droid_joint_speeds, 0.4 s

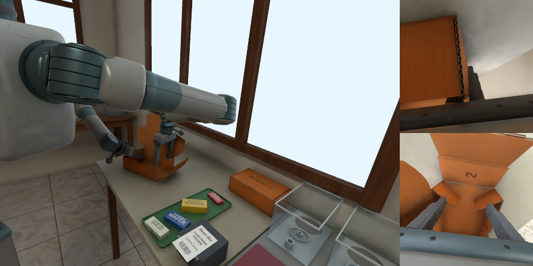R joints 76 32 -100 102 76 -67 -14, 567 -95 88, 2 16 -99, -100 5 -1, 95. L joints 70 26 -124 109 -1 -77 118, 624 108 32, 80 -4 -60, 6 100 0, 9. Torso joints 773. Base. Camera -207 -639 556, 87 38 -31, 42 -91 7

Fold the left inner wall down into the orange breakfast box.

[0.00, 0.00, 0.00, -0.01, 0.01, 0.00, -0.01, 0.25, -0.08, 0.01, 0.03, -0.08, -0.10, 0.03, -0.02, 0.95, -0.002, 0.000, 0.000, 0.000]
